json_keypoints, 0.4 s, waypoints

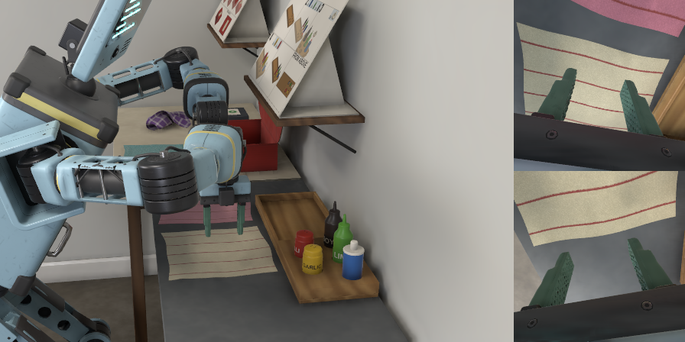R 437 -207 112, -1 0 -100, 100 2 -1, 62. L 436 10 110, 0 1 -100, 100 2 0, 50. Base. Camera 259 -1633 798, 16 92 -35, 99 -17 1
{"right": {"points": [437.9, -207.1, 231.8, 395.8, -207.5, 112.2, 477.6, -205.8, 111.4]}, "left": {"points": [436.0, 8.5, 229.9, 470.8, 10.6, 109.8, 400.5, 9.1, 110.0]}, "base": [0.0, 0.0, 0.000]}

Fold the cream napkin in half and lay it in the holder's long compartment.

{"right": {"points": [436.3, -209.5, 130.0, 400.2, -209.8, 10.4, 470.0, -208.3, 9.7]}, "left": {"points": [429.8, 10.2, 130.1, 464.7, 12.2, 10.0, 394.4, 10.8, 10.2]}, "base": [-0.2, 0.0, 0.000]}
